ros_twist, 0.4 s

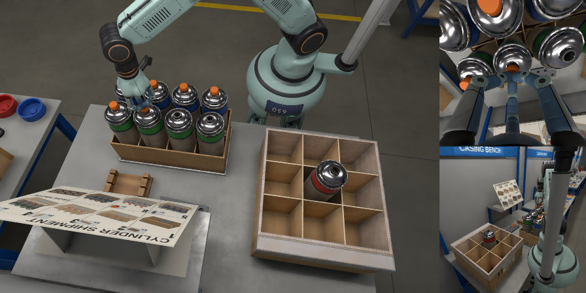R 295 -493 359, 0 0 -100, 72 70 0, 1, tips 0 -9 145, 7 3 144, -8 4 144. Base. Camera 792 -156 1083, -47 -7 -88, -16 99 0

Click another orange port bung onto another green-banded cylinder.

twist: {linear: {x: 0.001, y: -0.001, z: -0.018}, angular: {x: 0.00, y: 0.00, z: 0.00}}
gripper: {position: 0.014}
thumb: {thumb_x: 0.000, thumb_y: -0.005, thumb_z: 0.002}
index: {index_x: 0.005, index_y: 0.002, index_z: 0.001}
middle: {middle_x: -0.003, middle_y: 0.002, middle_z: 0.002}
cmd_vel: {linear: {x: 0.000, y: 0.000}, angular: {z: 0.000}}
